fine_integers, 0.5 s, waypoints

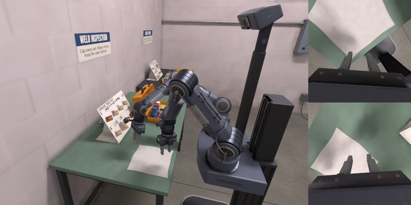R 567 19 123, 10 12 -99, 72 -70 -1, 39. L 359 75 123, 2 -3 -100, -71 -71 1, 40. Base. Camera 226 899 804, 23 -89 -40, -97 -26 2
56714,1884,12325,-28214,-11906,-2091,3925,35886,7512,12286,28832,-11974,504,4006,0,0,0

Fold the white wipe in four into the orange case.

56644,3098,7922,-31030,-3512,-638,3925,35668,4637,7916,31203,-3371,159,4006,1,9,1
